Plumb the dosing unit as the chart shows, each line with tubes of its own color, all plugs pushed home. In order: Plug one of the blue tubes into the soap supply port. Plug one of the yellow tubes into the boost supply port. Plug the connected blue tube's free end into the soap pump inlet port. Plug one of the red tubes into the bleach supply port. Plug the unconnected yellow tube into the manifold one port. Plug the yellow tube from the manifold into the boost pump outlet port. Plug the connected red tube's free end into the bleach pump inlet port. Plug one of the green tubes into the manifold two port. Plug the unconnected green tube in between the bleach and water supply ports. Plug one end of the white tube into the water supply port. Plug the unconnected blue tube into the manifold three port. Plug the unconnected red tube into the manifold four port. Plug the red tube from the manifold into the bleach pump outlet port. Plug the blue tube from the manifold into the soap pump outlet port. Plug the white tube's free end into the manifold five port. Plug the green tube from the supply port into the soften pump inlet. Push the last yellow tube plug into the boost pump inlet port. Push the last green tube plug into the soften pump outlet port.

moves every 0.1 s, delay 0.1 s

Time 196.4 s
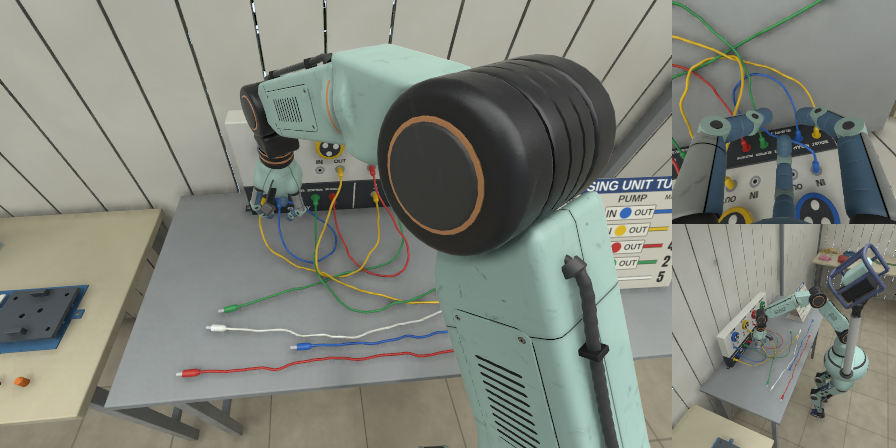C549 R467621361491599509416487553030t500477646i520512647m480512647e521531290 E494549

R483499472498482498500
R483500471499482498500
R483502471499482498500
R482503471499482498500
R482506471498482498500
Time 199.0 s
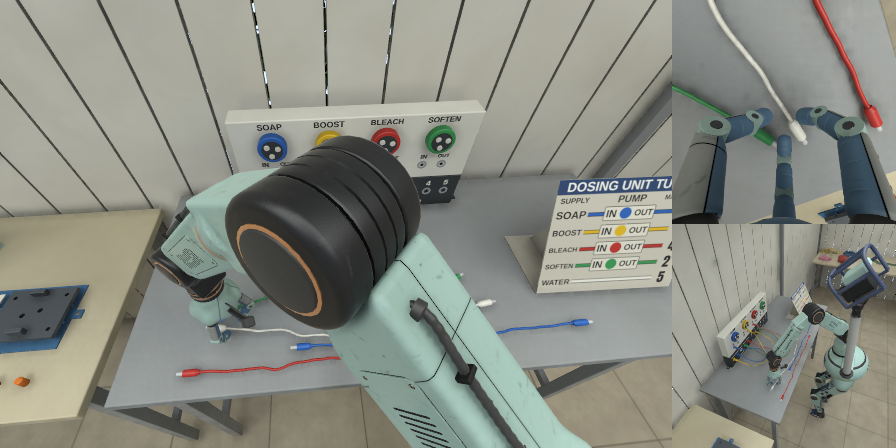C549 R440663318500600500412500453030t500477646i520512647m480512647e497542284 E494549

R501511501
R501506500
hold
hold
R499501500t500504500i496497500m504497500
R499502500
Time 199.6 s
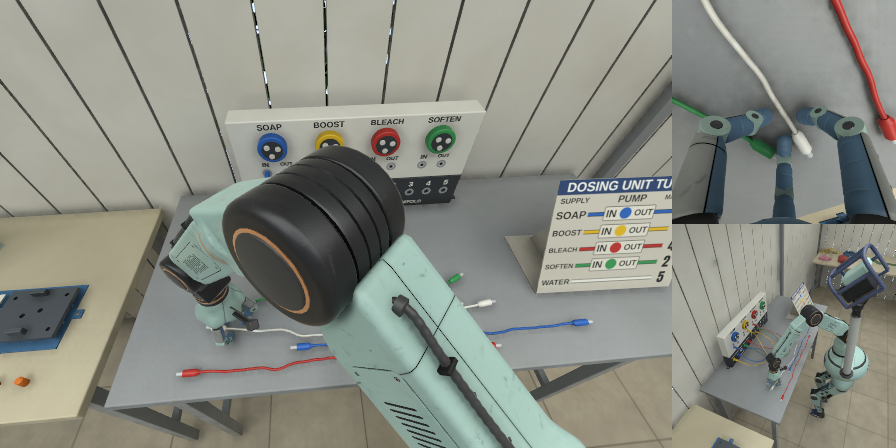C549 R441668318500600500412500453030t500477646i520512647m480512647e495545286 E494549

R499502500t500504500i496497500m504497500
R499503500t500504500i496498500m505497500
R499503500t500504500i496498500
R499503500t500504500i496498500m504498500
R499503500t500504500i496498500m504498500
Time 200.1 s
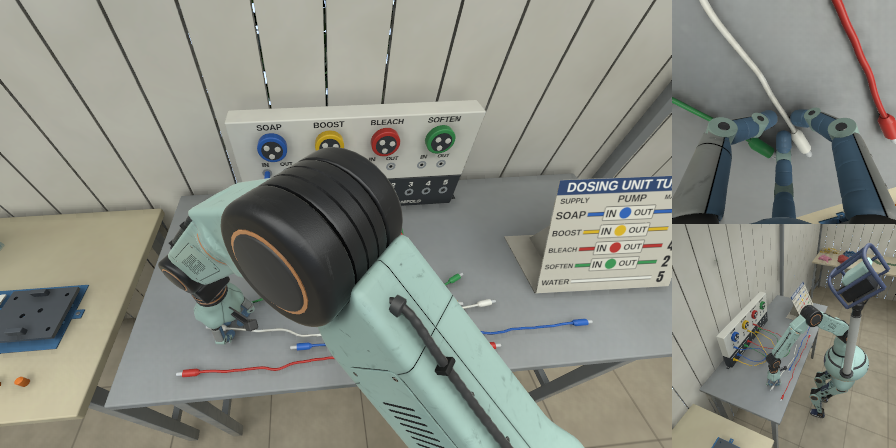C549 R440669318500600500412500453017t500484646i514508646m486508646e494546286 E494549

R499503500t500504500i496498500m504498500
R499503500t500504500i496498500m504498500
R499503500t500504500i496498500m504498500
R498503500t500505500i495498500m505498500
Rt500506500m505498500
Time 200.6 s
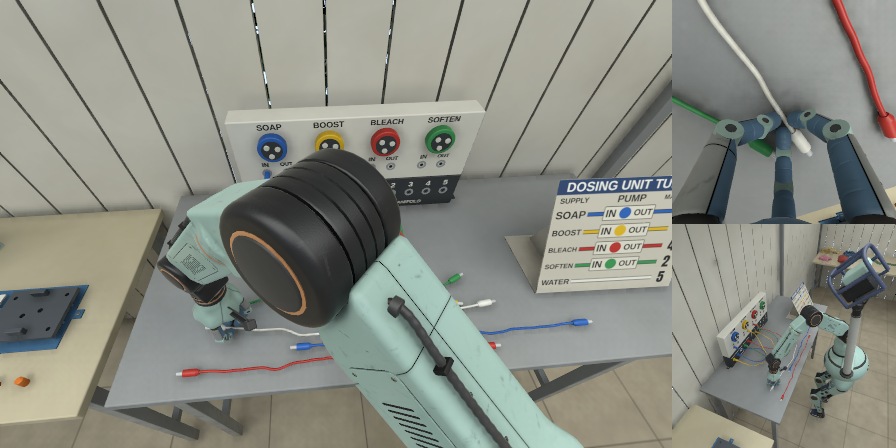C549 R439668318500600500412500453009t500488647i512506647m489505647e494546286 E494549

R499502500t500506499i498500499m506498499
R499500500t500502499m507497499
R499496499m508497499
R500491499m507497499
R500486500t500506498i492497497m506497496
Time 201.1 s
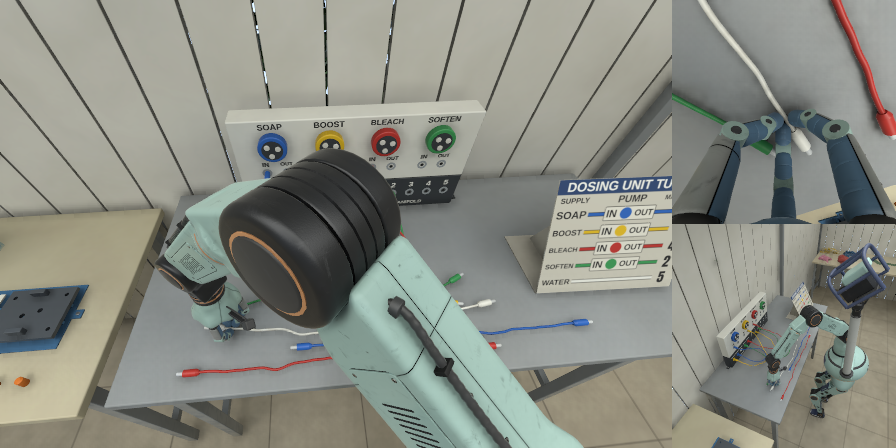C549 R439667318500600500412500453005t500490647i513506648m494503648e495545286 E494549

R500484500t500511495i485493493m512494491
R500489500t500515492i480490488m517491486
Rt500514492i480490488m518490487
hold
hold
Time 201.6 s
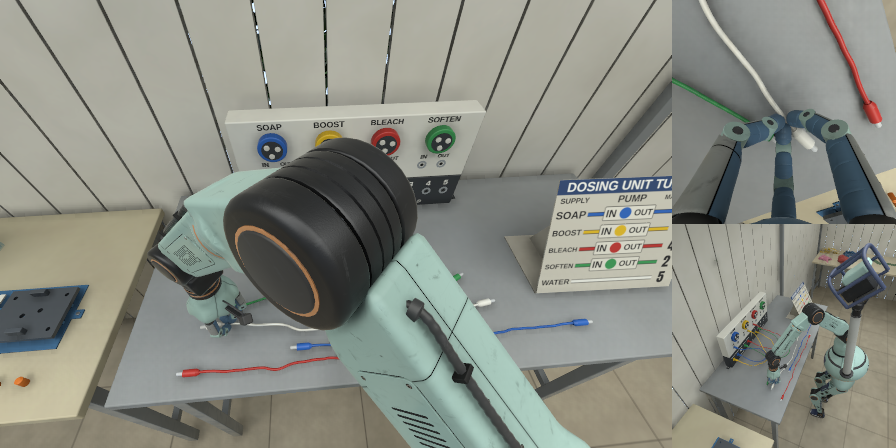C549 R439662318500600500412500453001t500493647i512505647m495502647e496542284 E494549

hold
hold
hold
R503489503500502500500
R506478506500504501500
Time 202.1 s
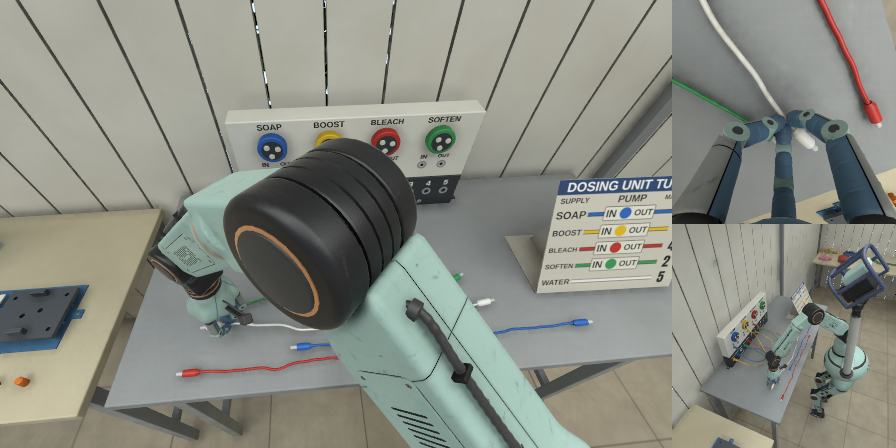C549 R439662318500600500412500453001t500493647i512505647m495502647e496542284 E494549

R508472509500510501500
R510471512500516501500
R510474514500519501500
R510478514500519501500
R510481515500519501500
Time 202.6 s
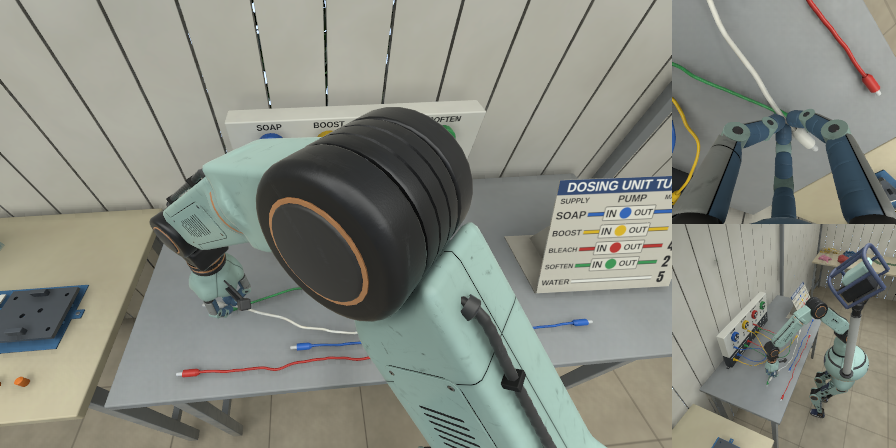C549 R443648324498600500404498473001t500493647i512505647m495502647e504536283 E494549

R510484515500519501500
R510487515500519501500
R510488516500519501500
R510489516500519501500
R510490516500519501500
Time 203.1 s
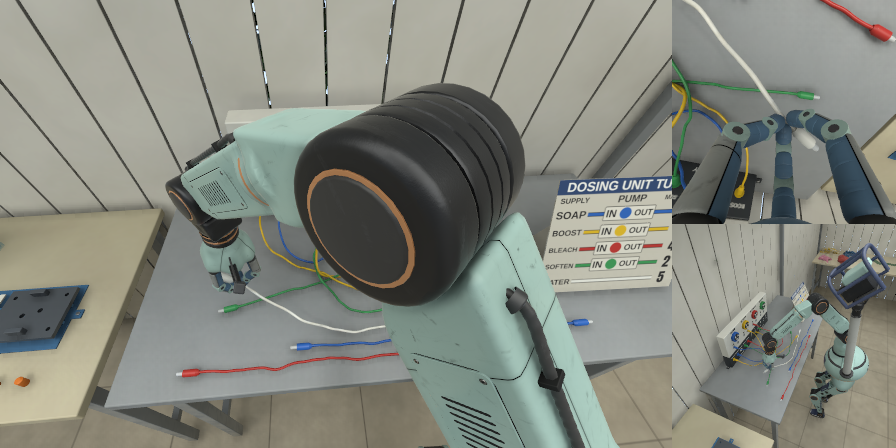C549 R449640332496600501400496509001t500493647i512505647m495502647e509532284 E494549

R510492516500519501500
R510493516501520500500
R509493516501519500500
R509494516501519501500
R509495517501519501500
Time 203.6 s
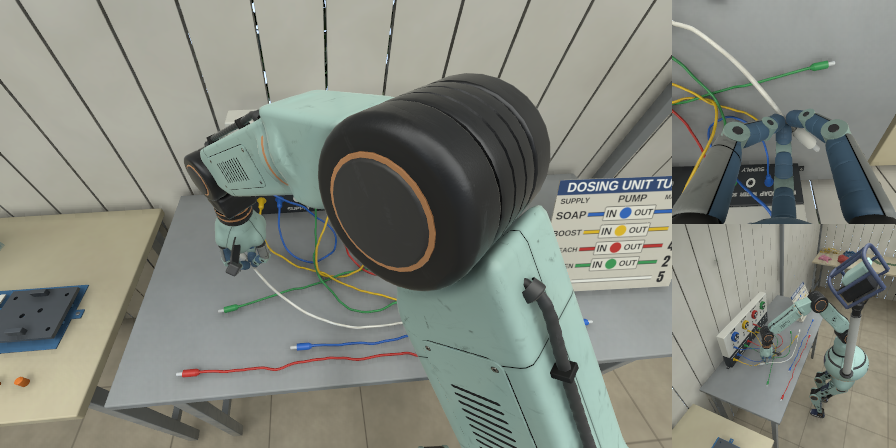C549 R453636340496600503409495541001t500493647i512505647m495502647e512532286 E494549

R509495517501519501500
R510495517501519501500
R509495517501519501500
R509495518501519500500
R509496519501519500500
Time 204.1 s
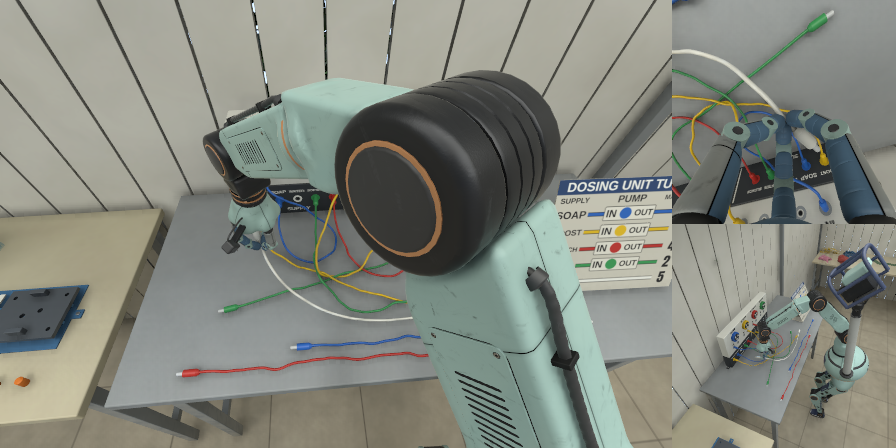C549 R459632350496600506432493573001t500493647i512504647m495502647e515533288 E494549

R509497520502519500500
R510497521502519501500
R510496523501519501500
R510497524501519500500
R511498527501519500500
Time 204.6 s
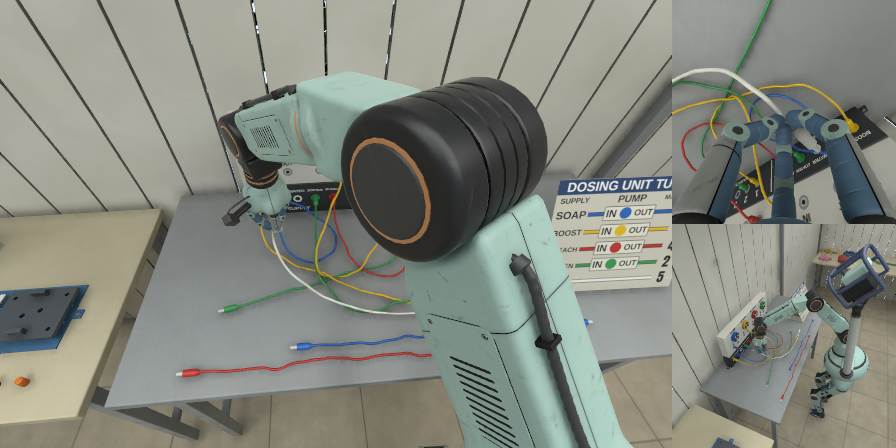C549 R463631360498600509459491591000t500493647i512504647m496502647e516535293 E494549

R511498529502517500500
R511499526501511500500
R508500521501504500500
R504500512501501500500
hold
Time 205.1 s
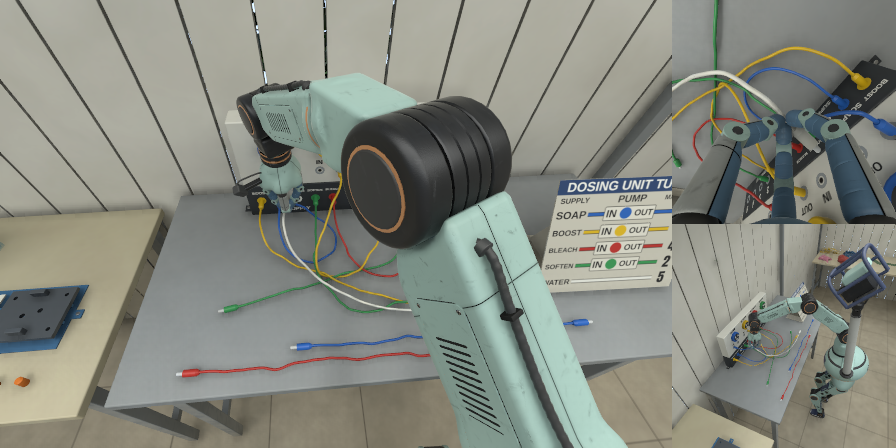C549 R469630376501599511486489598000t500493647i512504647m496502647e515542299 E494549

hold
hold
R500501501
R501505509499498500500
R503510518499494500500
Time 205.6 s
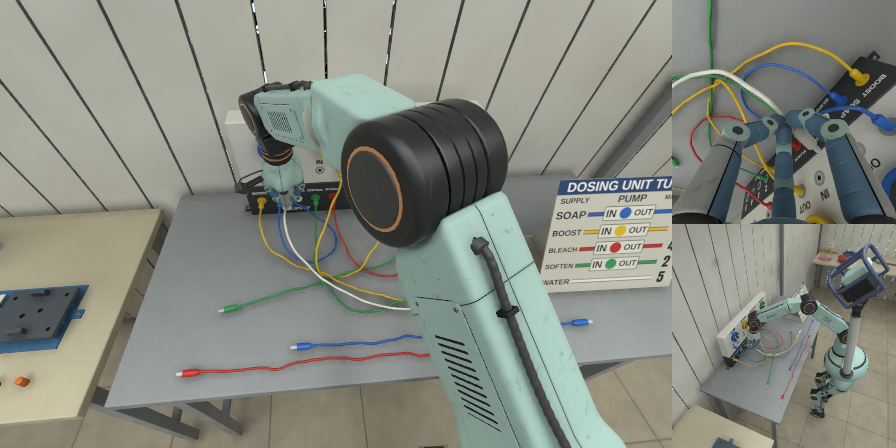C549 R469630377501599512486489598000t500493647i512504647m496502647e515542300 E494549

R504517526499490499500
R504524529498486499500
R503533522498484499500
R503539513499485500500
R502536505499489500500
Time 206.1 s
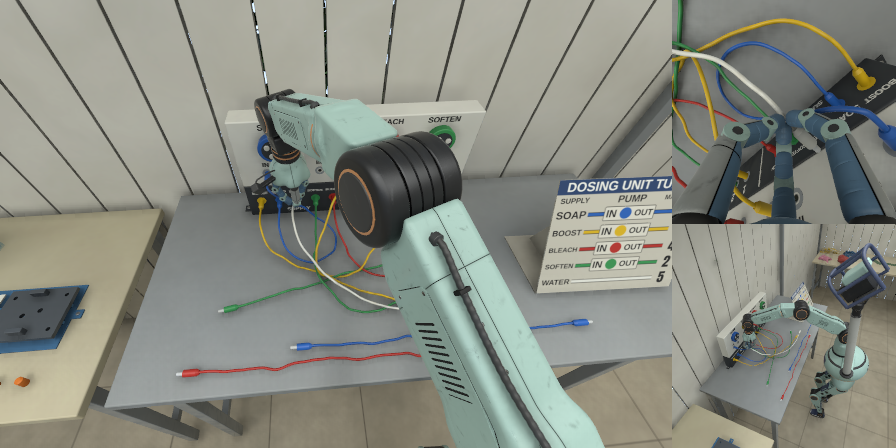C549 R471641389500600508466493594000t500493647i512504647m496502647e513557310 E494549

R501531501500494500500
R501524499500498500500
R501518498
R501510499
hold
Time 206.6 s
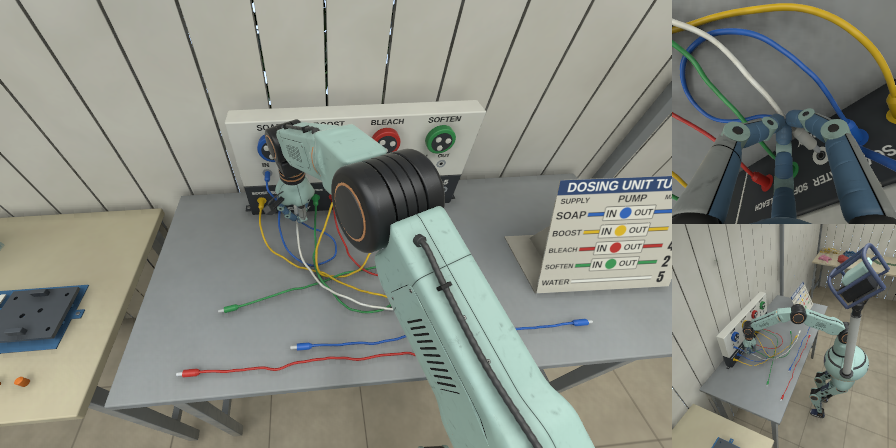C549 R472656390499600507456494590000t500493647i512504647m496502647e512564314 E494549

R500500500
hold
hold
R500499504500502500500
R499498508500504500500
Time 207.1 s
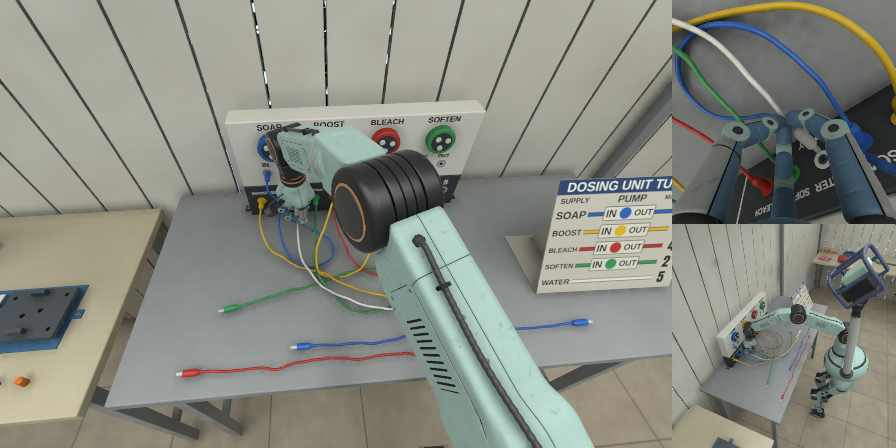C549 R472657389499600507457493590000t500493647i512504647m496502647e512564314 E494549

R499499509500504500500
R499499508
R500500506
R501502505
R501503504
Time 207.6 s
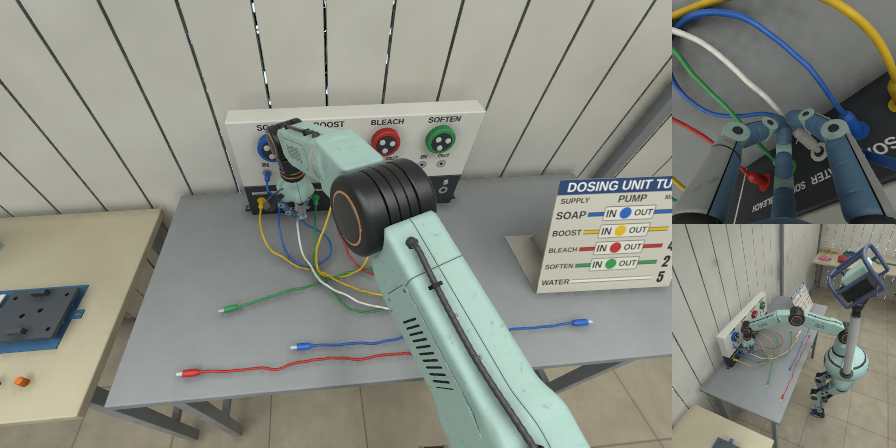C549 R472657393500600507461494592000t500493647i512504647m496502647e512569316 E494549

R500503504501501501500
R500501503504504501500
R499499501507506502500
R498497500509507502500
R499496500509508502500
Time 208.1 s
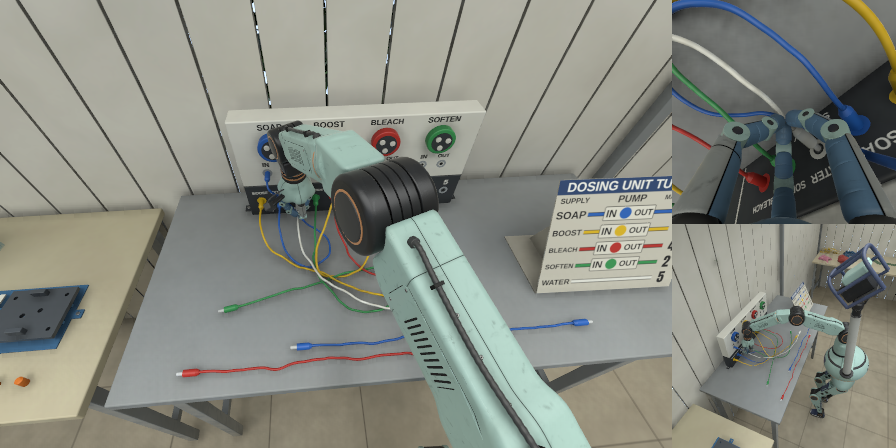C549 R472657395498599512465488593000t500493647i512504647m495502647e512567315 E494549

R499497503
R499499505502502500500
R500500507
R500499507
hold
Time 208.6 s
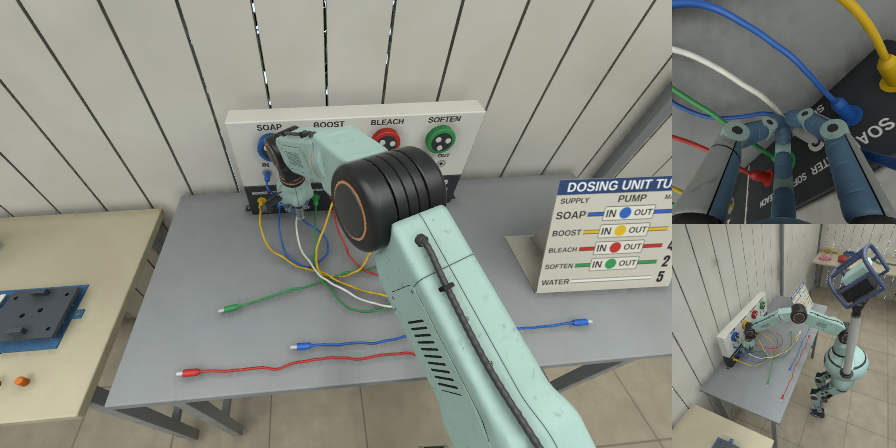C549 R471657396498598520473480594001t500492647i511503647m495502647e512563313 E494549

hold
hold
R500500506t500517490i478491486m521490485
R499500508t500524485i471487478m528485476
R499500509t500525484i470486477m529485475
R499499510
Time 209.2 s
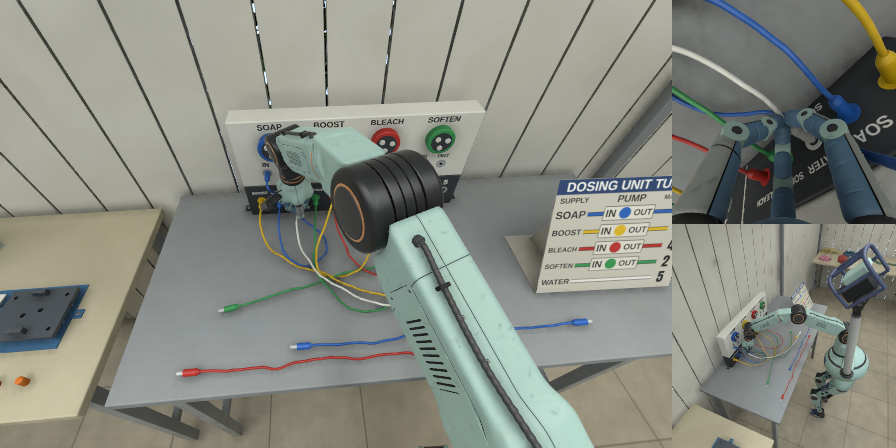C549 R471657397498598520473480594000t500492647i511502647m495501647e512564314 E494549

R500499511
R500499512
R500500512
R500500512
hold
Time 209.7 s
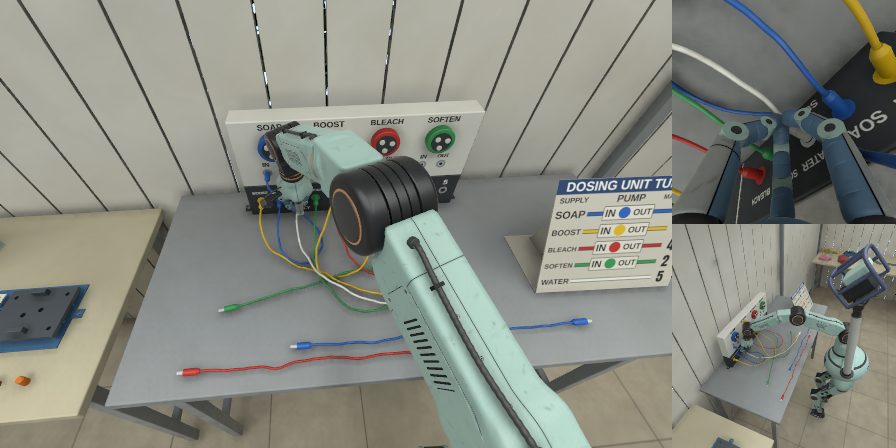C549 R470656400498598520473480594000t500491647i510499646m495499646e512567316 E494549

R500501507i471490478
R500501503
R501501499
R501501496
R501500493
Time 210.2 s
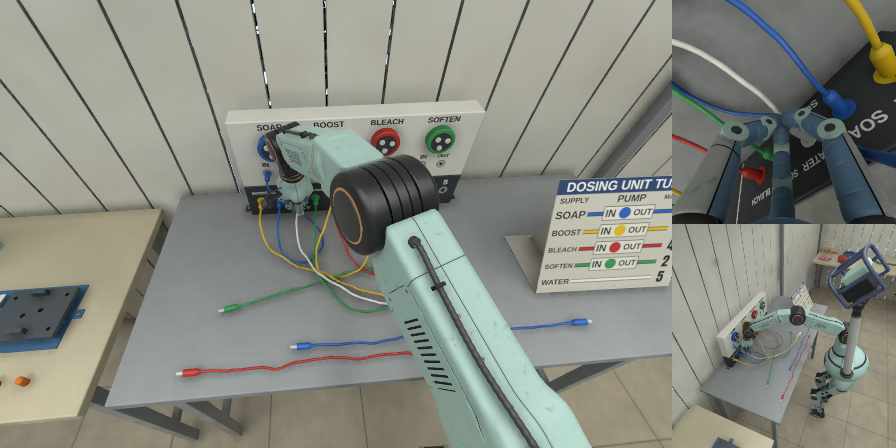C549 R470656399498598520473480594000t500491647i510500646m495499646e512566315 E494549

hold
R500500498t500521486i475489481m526486478
Rt500515491i482493488m519489486
Rt500512493i485495491m516491489
R500501499t500513493i484494490m517490488
Rt500506495i490497493m510494492
Rt500493499i501504498m496502497
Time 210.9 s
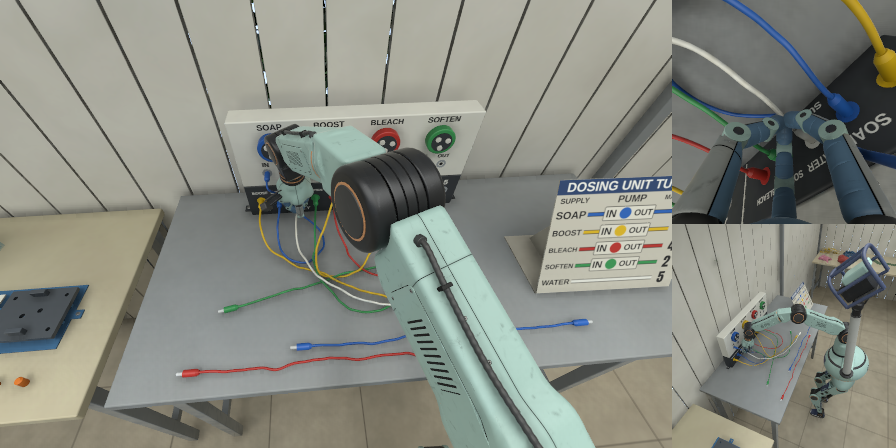C549 R471656397498598521473479594000t500494646i509502646m496503647e512563313 E494549

Rt500484500i509508500m486507499
Rt500482501i510509501m484508500
Rt500487502i511508502
Rt500496501i511508503m494503501
Ri511508503
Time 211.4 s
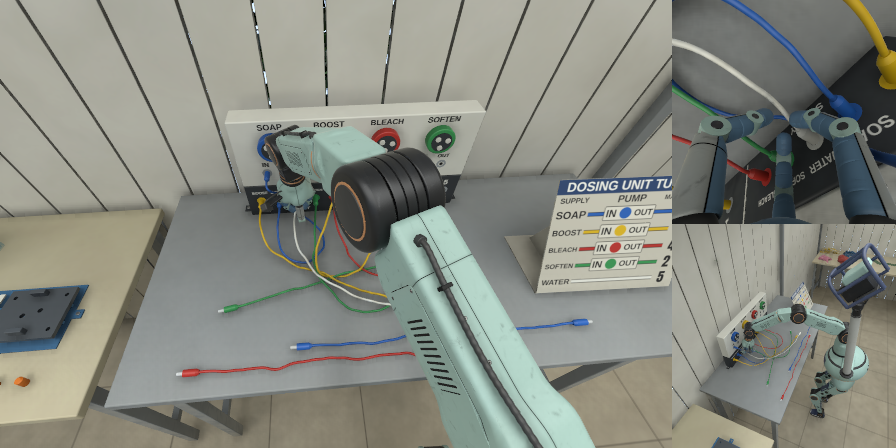C549 R471657397498598521473480594022t500478646i514507644m483510646e512563313 E494549

Rt500501500i511508504m500500501
Ri511508504
Ri511509504
hold
hold
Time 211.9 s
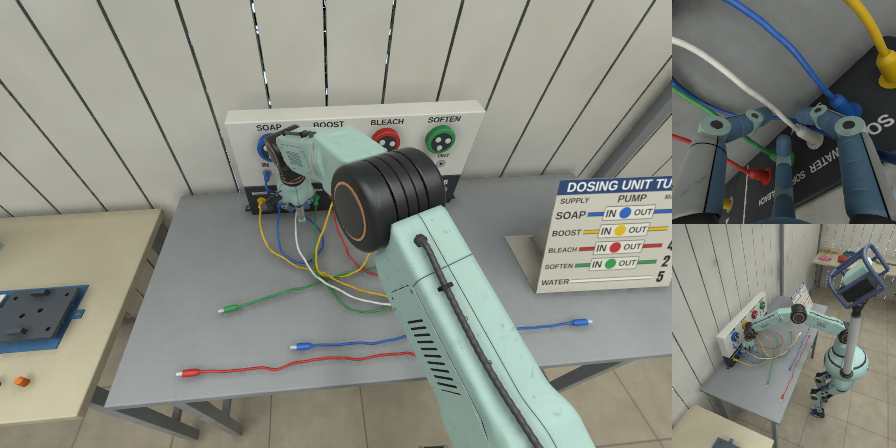C549 R471657397498598521473480594031t500476647i520511646m480511647e512563313 E494549

Ri501501500
Ri499499500
R501493496i497498499
R502483491i496497499
R505471486i496497499
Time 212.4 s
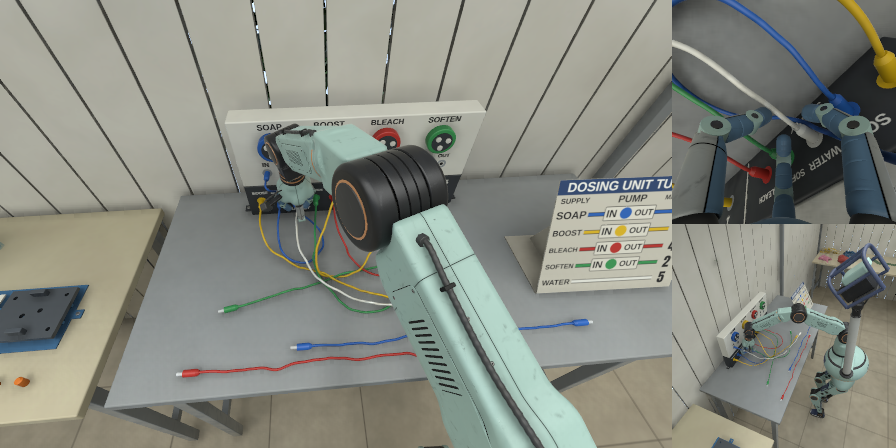C549 R471655395498598521473479594035t500477647i525515648m480511647e513562313 E494549

R510463483i497498499
R517456483500501500500i498498499
R524454485499502500500i498499499
R531458486
R536463485499502499500
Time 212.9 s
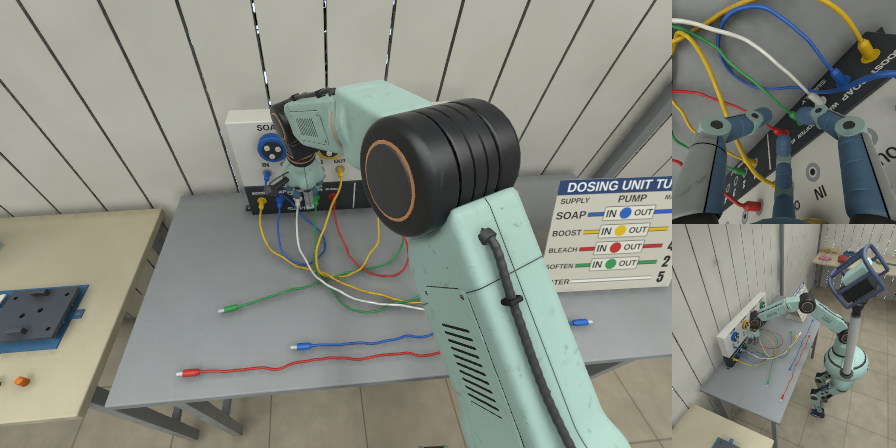C549 R480633387498598521474479594031t500477647i520512646m480511647e520544304 E494549

R541471484499502499500
R546480482499502499500
R549487481499503499500
R550493481499503499500
R551497480499502499500
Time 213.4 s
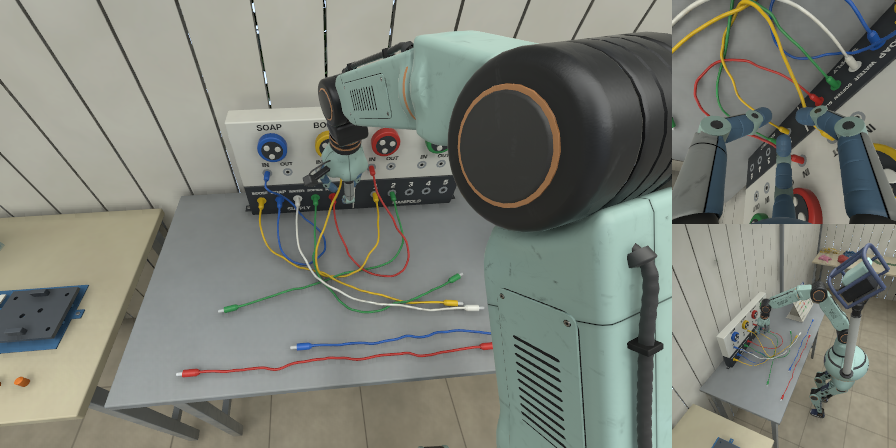C549 R504621378500598521478480595030t500477647i520512646m480511647e533528291 E494549

R551499480499502499500
R551500480499503499500
R552500480499503498500
R550500481498503498500
R551500480499503499500
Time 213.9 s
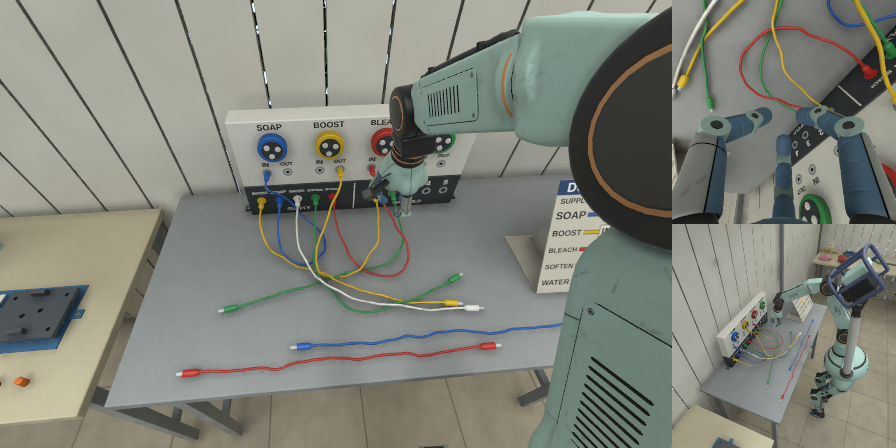C549 R533621368502598520482481597030t500477647i520512646m480511647e544519280 E494549

R551500480499503499500
R551500480499503499500
R550500481499502499500
R551500481499503498500
R550500481499503498500
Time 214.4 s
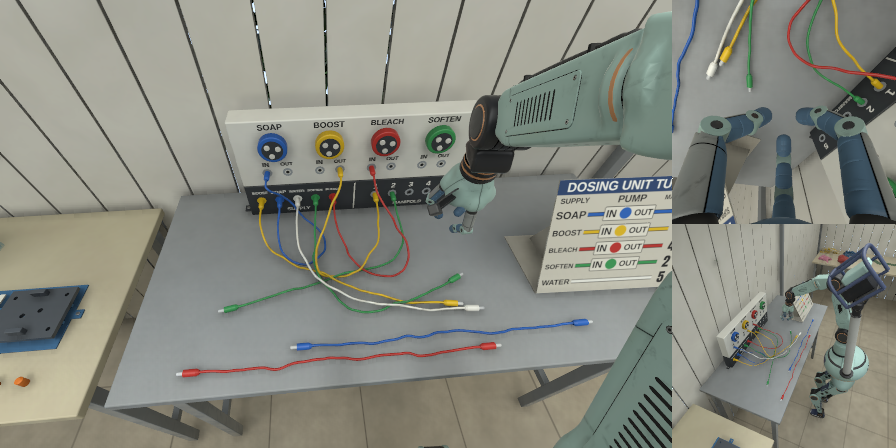C549 R558621358503598519486482597030t500477647i520512646m480511647e551515271 E494549

R551500480499503499500
R550500480499503499500
R551500480
R552500480499502498500
R552501480499503498500
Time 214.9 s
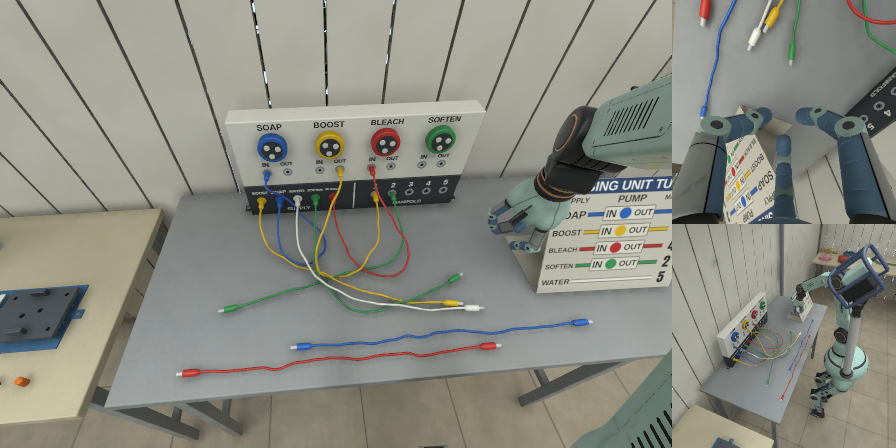C549 R588621346505598518491483598030t500477647i520512646m480511647e556514267 E494549

R551503481499503499500
R551505481499502499500
R550510481499502499500
R549517481499502499500
R543526484499502498500
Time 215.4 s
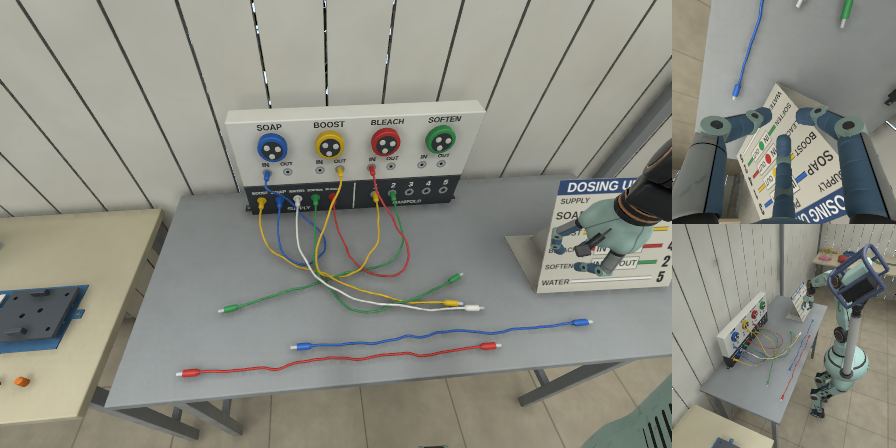C549 R616624336506598516496484599030t500477647i520512646m480511647e564515269 E494549

R538534486499502498500
R531536490
R523535495500501499500
R514530500
R506524504
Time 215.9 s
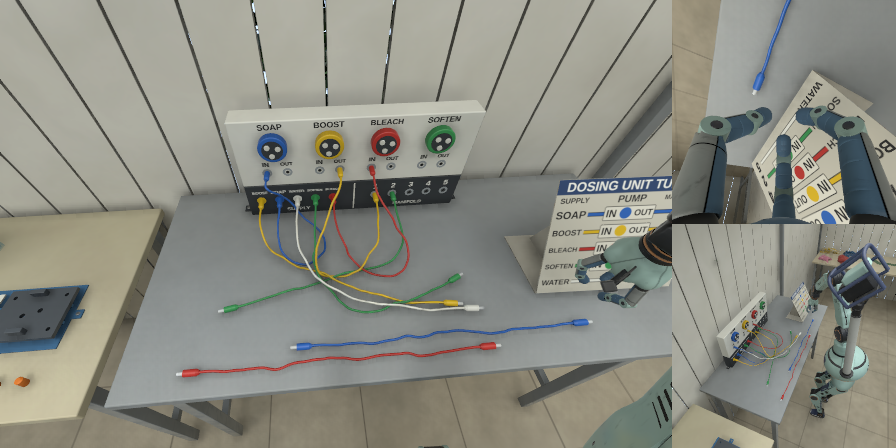C549 R633642330508599515498485599030t500477647i520512646m480511647e577522277 E494549

R502515504
R500505502
hold
hold
R500508502t500503500i499499500m503499500
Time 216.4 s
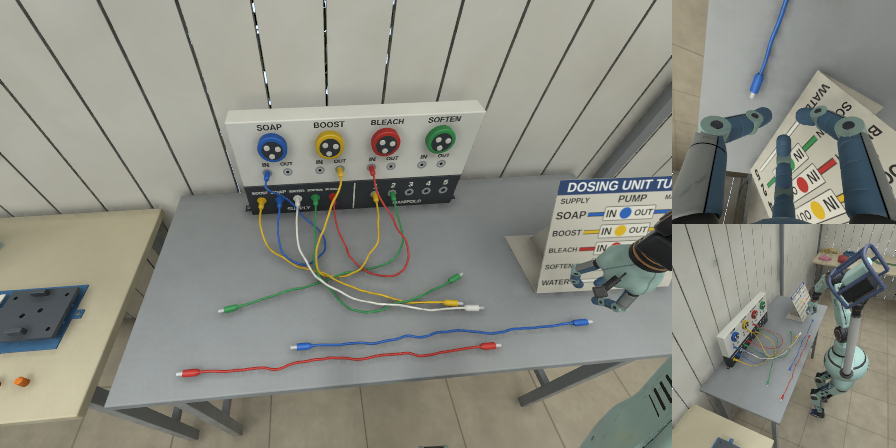C549 R634647332508598515498485599030t500477647i520512646m480511647e581525281 E494549

R500517504t500505500i496498500m505497500
R500524507t500505500m505497500
R500527508t500505500i496498501m505497500
R499526508t500505500i496497500m505497499
R499522508t500505500i496497500m505497500
